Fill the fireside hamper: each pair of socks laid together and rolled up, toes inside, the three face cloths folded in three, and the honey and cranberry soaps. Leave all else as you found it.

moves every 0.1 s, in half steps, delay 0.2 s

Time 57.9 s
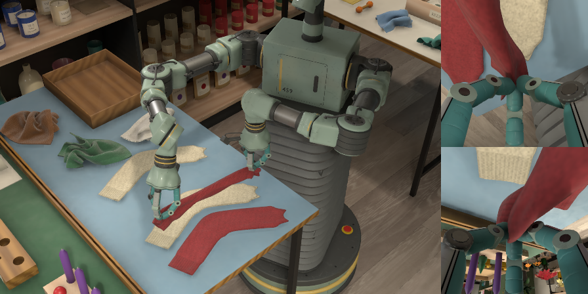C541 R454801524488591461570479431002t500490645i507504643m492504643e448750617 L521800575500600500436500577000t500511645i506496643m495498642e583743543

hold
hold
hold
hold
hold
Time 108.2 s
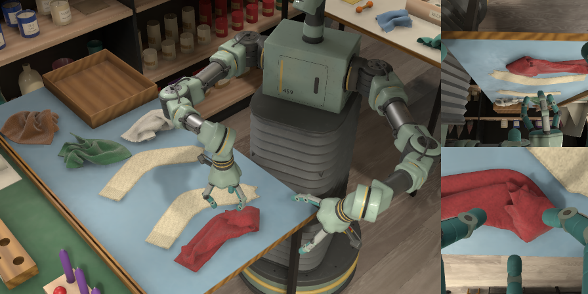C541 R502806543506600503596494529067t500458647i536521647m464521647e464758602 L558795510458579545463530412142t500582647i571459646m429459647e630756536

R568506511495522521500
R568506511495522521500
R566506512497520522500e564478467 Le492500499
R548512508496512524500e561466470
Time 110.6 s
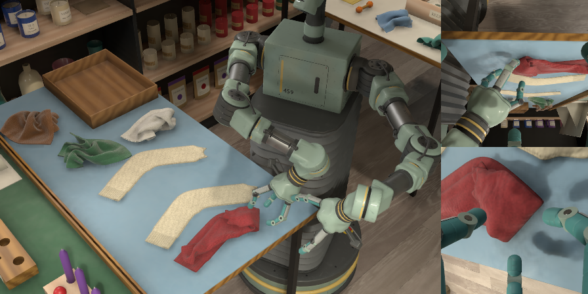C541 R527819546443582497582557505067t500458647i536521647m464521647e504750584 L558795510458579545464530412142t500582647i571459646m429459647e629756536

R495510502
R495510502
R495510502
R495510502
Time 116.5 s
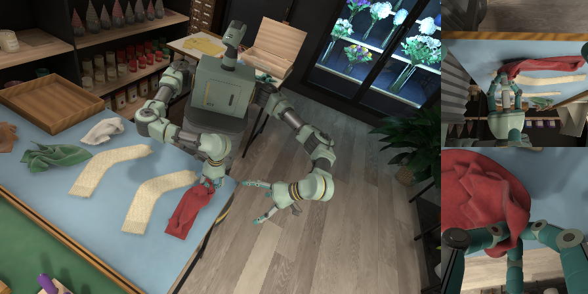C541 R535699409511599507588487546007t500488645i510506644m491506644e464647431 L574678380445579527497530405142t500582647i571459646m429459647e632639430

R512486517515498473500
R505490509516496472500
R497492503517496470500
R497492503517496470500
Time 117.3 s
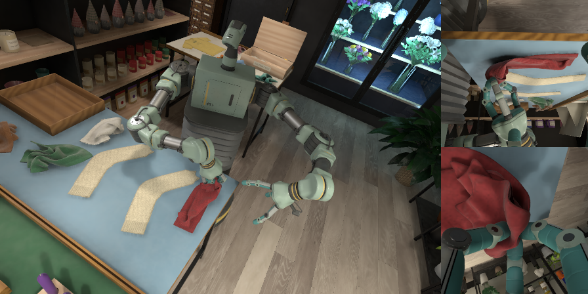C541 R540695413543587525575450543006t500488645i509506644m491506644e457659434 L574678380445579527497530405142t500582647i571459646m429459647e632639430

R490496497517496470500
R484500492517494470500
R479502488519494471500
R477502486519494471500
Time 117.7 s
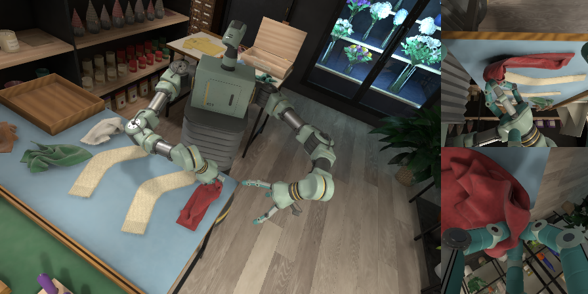C541 R539695412557574535563433538006t500488645i509506644m491505644e454666437 L574678380445579527497530405142t500582647i571459646m429459647e632639430

R477502486517494473500
R477502486517494473500
R479504488517494473500
R479504488516494474500
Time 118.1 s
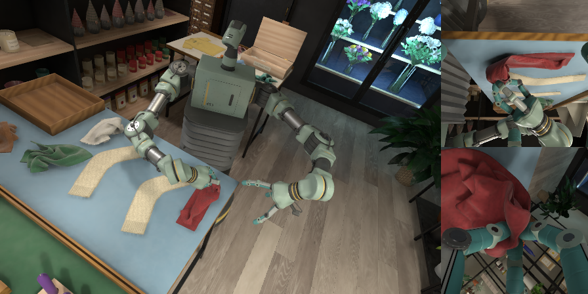C541 R536695410568558545549419532006t500488645i509506644m492505644e453671439 L574678380445579527497530405142t500582647i571459646m429459647e632639430

R485502493511496481500
hold
hold
R500496503
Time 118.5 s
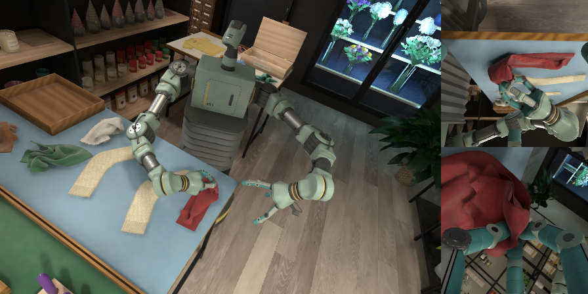C541 R533696408574543552535410525006t500488645i509506644m492505644e455672439 L574678380445579527497530405142t500582647i571459646m429459647e632639430

hold
hold
hold
hold
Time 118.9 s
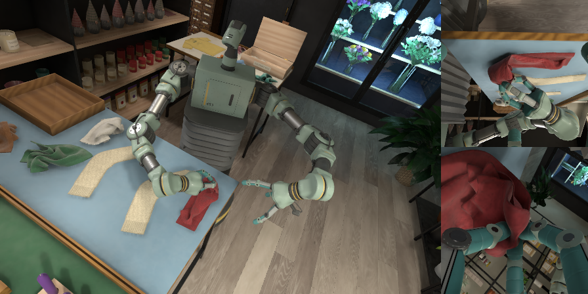C541 R533695408574543552535410525006t500488645i509506644m492505644e455673439 L574678380445579527497530405142t500582647i571459646m429459647e632639430

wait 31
R493498505 B500501501
R486498507 B501502504
R478498511502502501500 B502503507
R471496510502504501500 B503505511
R461498512500506500500 B503507514
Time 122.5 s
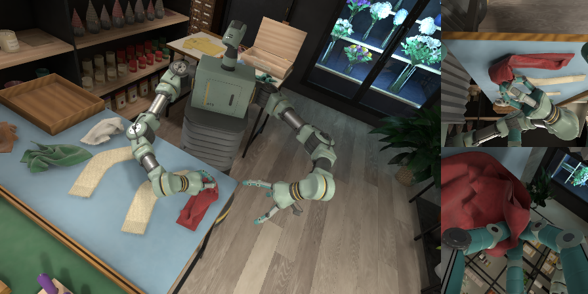C541 R533696408573543553535410526006t500488645i509506644m492505644e455673439 L575677380445579527497530405142t500582647i571459646m429459647e633639430

R452498514500508500500 B504508517
R448498519500508500500 B504509520
R441496518500508500500 B505510522
R437496520500510500500 B505510523
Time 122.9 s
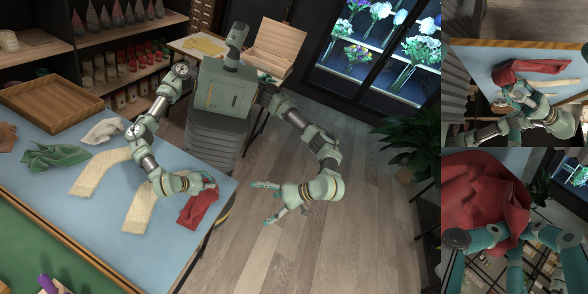C541 R533696408573543553535410525006t500488645i509506644m492505644e454674437 L584678380444579524501530405142t500582647i571459646m429459647e639639432

R434496520500510500500 B506510523
R434498520500510500500 B505511523
R435498519500510500500 B505511523
R439498520500510500500 B505510522
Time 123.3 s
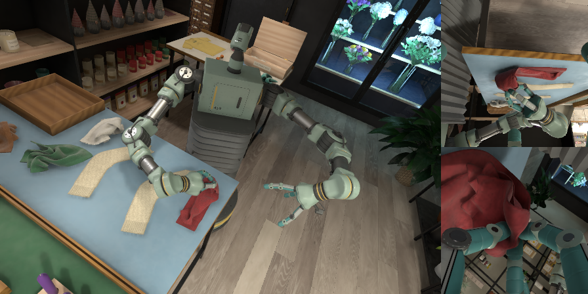C541 R533695408573544553535410525006t500488645i509506644m492505644e451676435 L598677381442579521508530405142t500582647i571459646m429459647e648639437

R443496518500508500500 B505509520
R449498515501506498500 B504508517
R456498513501506498500 B503507515
R464498512 B503505512
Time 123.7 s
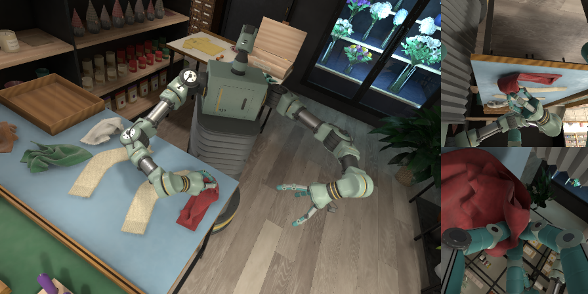C541 R534696408573544553536410526006t500488645i509506644m492505644e450677434 L610677383441579517513530406142t500582647i571459646m429459647e658639442

R474496510500504500500 B502504509
R485498506
hold
hold
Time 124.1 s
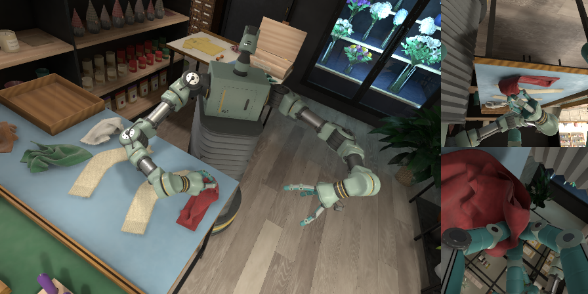C541 R533696408573543553535410525006t500488645i509506644m492505644e449677433 L617678384441579515516530406142t500582647i571459646m429459647e663639445

hold
hold
hold
hold
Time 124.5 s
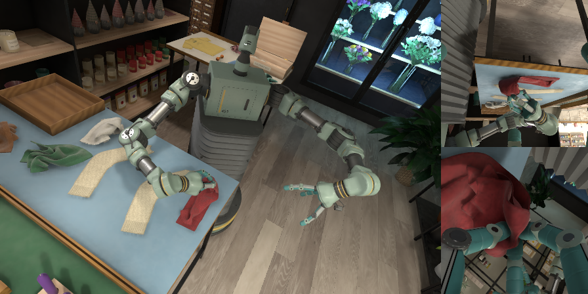C541 R533696408573543553535410525006t500488645i509506644m492505644e449677434 L616677384441579515516530406142t500582647i571459646m429459647e663639445

R498498499500496500500
R497498495500494500500
R495500491500490500500
R495500488500490500500
R495500488497490500500
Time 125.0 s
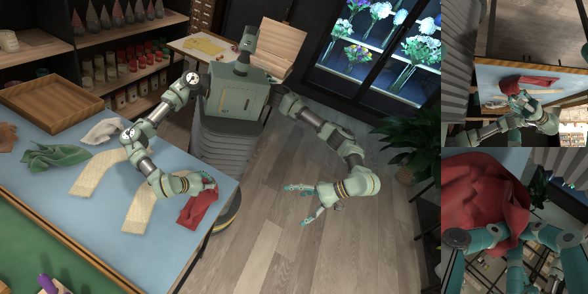C541 R532696407572543555535410526006t500488645i509506644m492505644e450676433 L616677384441579515516530406142t500582647i571459646m429459647e663639445

R496500489497490500500
R495498491499490502500
R495500491500490500500
R495500491500490500500
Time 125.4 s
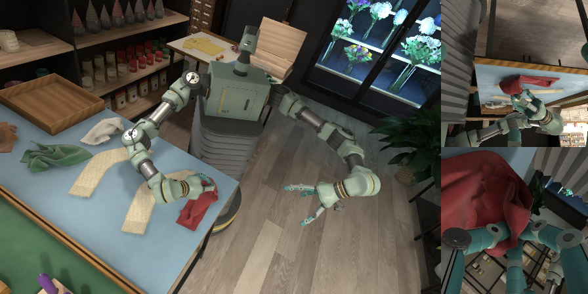C541 R531696405568543559533410529006t500488645i509506644m492505644e452674430 L616677384441579515516530406142t500582647i571459646m429459647e663639445

R495500491500490500500
R495498491500490500500
R495498491500490500500
R496500489497490500500
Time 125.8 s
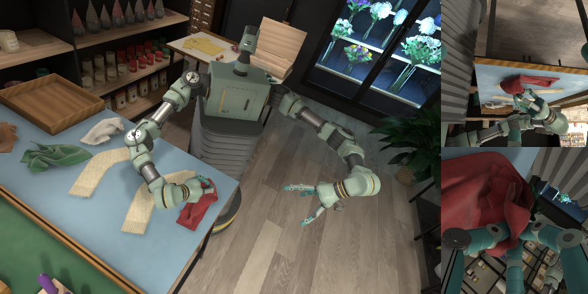C541 R530697402564543564531410530006t500488645i509506644m492505644e456671426 L616677384441579515516530406142t500582647i571459646m429459647e663639445

R495500491497490500500
R495500491496490502500
R496502492496492505500
R495502491493492505500
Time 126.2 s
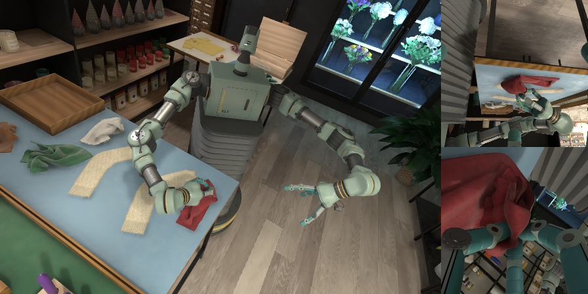C541 R529697400560544567529410533006t500488645i509506644m492505644e460668423 L616677384441579515516530406142t500582647i571459646m429459647e663639445

R495502493493492505500
R495502493493490505500
R495504493493490505500
R496504492493490505500
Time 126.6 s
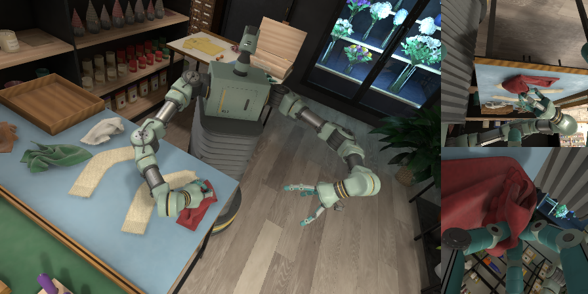C541 R528698398555548568530412538006t500488645i509506644m492505644e463664421 L616677384441579515516530406142t500582647i571459646m429459647e663639445

R496504492493490505500
R496504492493490505500
R495502493493492505500
R495502493492492504500
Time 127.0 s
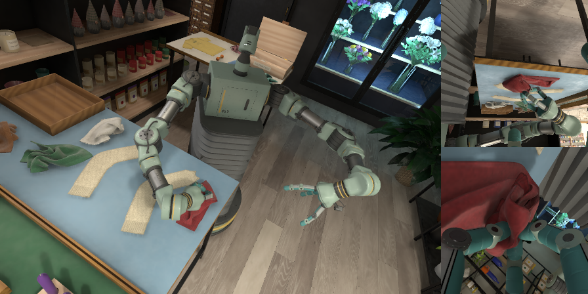C541 R528699396549552570530415543006t500488645i509506644m492505644e467661418 L616677384441579515516530406142t500582647i571459646m429459647e663639445

R495504493491492505500
R497506495489490507500
R495506496485490508500
R497504497481490510500
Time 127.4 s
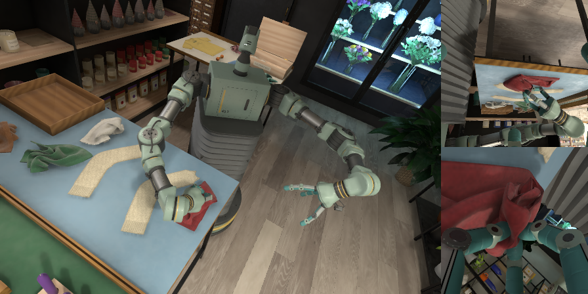C541 R527701394543557570530418549006t500488645i509506644m492505644e470658417 L616677384441579515516530406142t500582647i571459646m429459647e663639445

R497506497480492512500
R497506497480492512500
R497506497478492511500
R497504497482492509500
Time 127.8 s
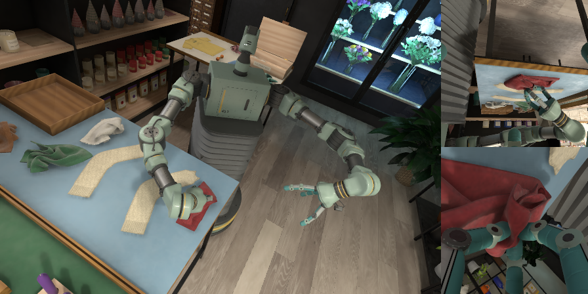C541 R526703393535567565532426559006t500488645i509506644m492505644e470656416 L616677384441579515516530406142t500582647i571459646m429459647e663639445

hold
hold
hold
hold
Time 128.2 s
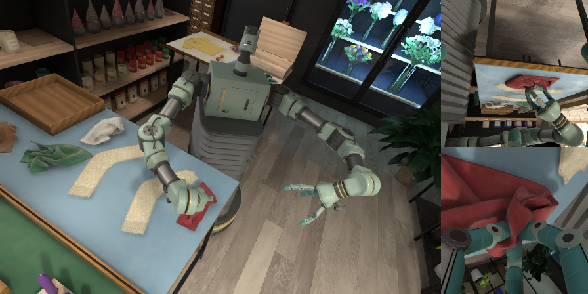C541 R525704392529574560533433567006t500488645i509506644m492505644e470654416 L616677384441579515516530406142t500582647i571459646m429459647e663639445

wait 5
R499498504
R501498508497500500500
R504498514496500502500
R504500517495500503500
R504500517495500503500
R504500517493500502500
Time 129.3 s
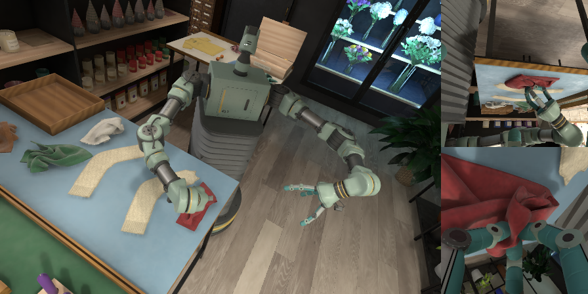C541 R526704392529575559533434568006t500488645i509506644m492505644e469654416 L616678384441579515516530406142t500582647i571459646m429459647e663639445

R504498517493502502500
R503500515491502505500
R501500511486500507500
R501502508481500510500
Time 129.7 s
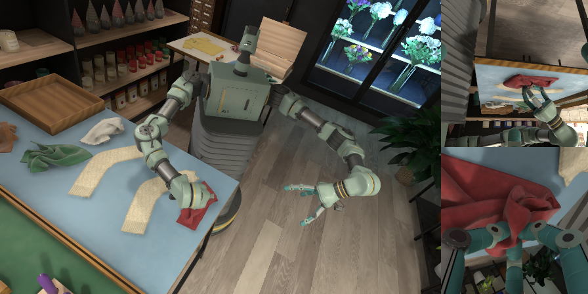C541 R527704395528578556534437570006t500488645i509506644m492505644e466655417 L616677384441579515516530406142t500582647i571459646m429459647e663639445

R502504507478500511500
R502504507478500511500
R502504507480500509500
R501504506484500507500
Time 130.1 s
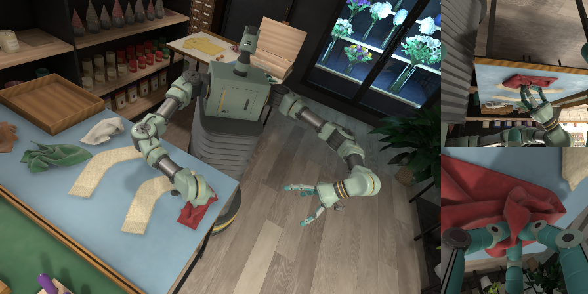C541 R527705396523585547538447576006t500488645i509506644m492505644e463655418 L616677384441579515516530406142t500582647i571459646m429459647e663639445

hold
hold
hold
R499498502497500500500
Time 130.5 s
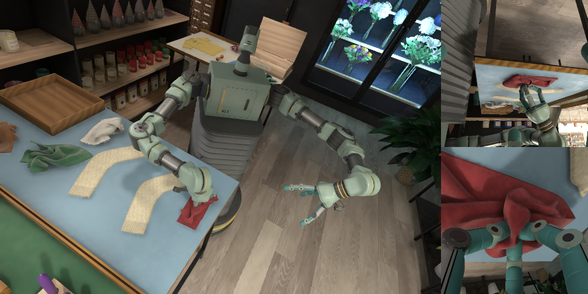C541 R527706396519590538540457581006t500488645i509506644m492505644e461655419 L616677384441579515516530406142t500582647i571459646m429459647e663639445

R496496502491498505500t500504498i496497498m504498498
R494496501481498510500t500498500i503501501m497502501
R494496501476498514500t500494502i507503503m492505503
R494496501474500512500t500492501i509504503m491505503
R496496502474500512500t500488501i513507502m486508502
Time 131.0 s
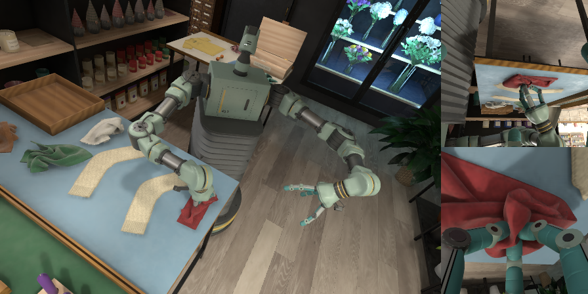C541 R527706396516593534541462583007t500487646i510506644m491505644e461655419 L616678384441579515516530406142t500582647i571459646m429459647e663639445

R496496502474500512500t500492500i508505501m487507502
R499498502474500512500t500496500i504503500m489506501
R499498502475500511500t500497500i503502500m491505500
R500496503477500509500t500494500i505503500m490505500
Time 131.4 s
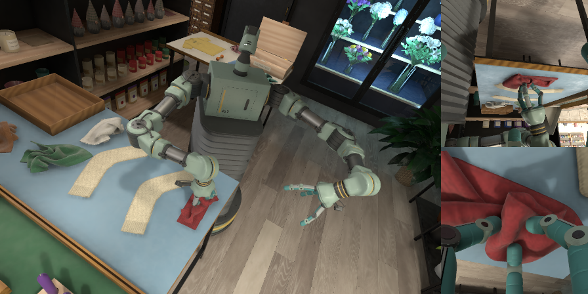C541 R526706395509598518543480588033t500475647i521512647m479512647e459652420 L616677384441579515516530406142t500582647i571459646m429459647e663639445

R500496503478500511500t500495500
R500496503478500511500m494503500
R500496503478500511500m498501500
R500496503478500511500
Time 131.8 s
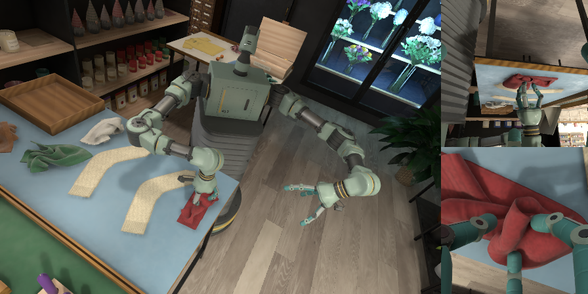C541 R525706395502600503544496590047t500470647i525515647m469518647e459651420 L616677384441579515516530406142t500582647i571459646m429459647e663639445

R500496503481500510500m502499500
R500496503486500507500m503498500
Rm504498500
Rm504498500
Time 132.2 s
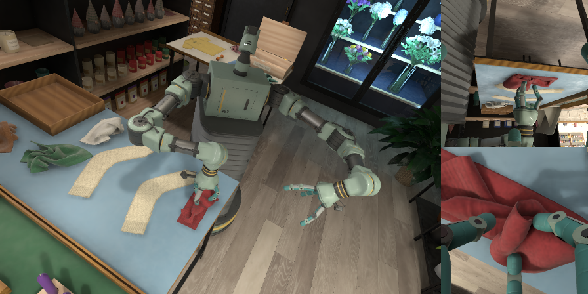C541 R525706395495599490544511589050t500469647i526516647m467519647e460649419 L616677384441579515516530406142t500582647i571459646m429459647e663639445

Rm503498500
Rm503498500
R499498502
Rm502498500
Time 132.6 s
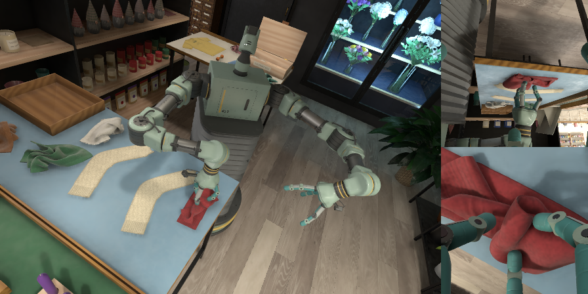C541 R525706395494599487543514589047t500469647i526516647m472516647e461648419 L616678384441579515516530406142t500582647i571459646m429459647e663639445

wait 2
R499480502t500498500i502501500m499500500
R499460502m499501500
R499444502
R499444504500502500500t500497500i503501500m497502500
R507456519496508502500t500491500i508504500m491505500
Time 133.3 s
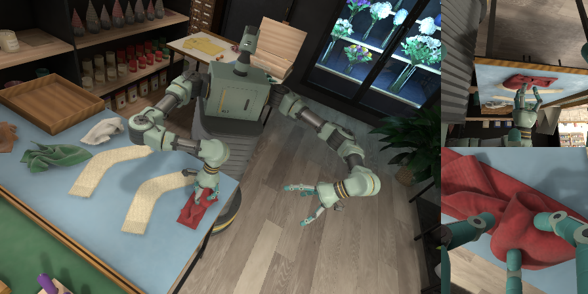C541 R525703394494599487543514589048t500468647i528517647m473515647e461646418 L616678384441579515516530406142t500582647i571459646m429459647e663639445

R516470534493514505500
R524478546489516507500m494504500
R526480547489518507500
R526480547489518507500
